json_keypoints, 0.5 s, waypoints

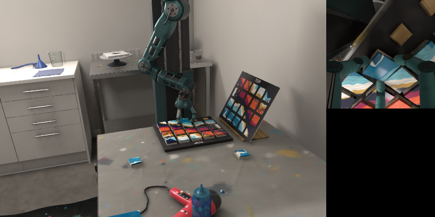R 39 29 39, -1 3 -100, 97 24 0, 56, tips 0 -34 152, 33 19 152, -32 18 152. Base. Camera 1455 -320 705, -92 15 -37, 18 98 -6
{"arm": {"points": [40.4, 25.4, 158.8, 2.6, 19.5, 38.9, 76.1, 37.7, 38.7], "thumb": [0.0, -34.2, 151.5], "index": [32.6, 18.8, 152.0], "middle": [-31.8, 18.3, 151.9]}, "base": [0.0, 0.0, 0.000]}

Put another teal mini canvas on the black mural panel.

{"arm": {"points": [39.9, 24.5, 159.3, -0.7, 17.7, 39.5, 78.2, 37.2, 39.2], "thumb": [0.0, -37.2, 151.6], "index": [35.2, 20.7, 152.5], "middle": [-34.5, 20.0, 152.0]}, "base": [-0.1, 0.0, 0.000]}
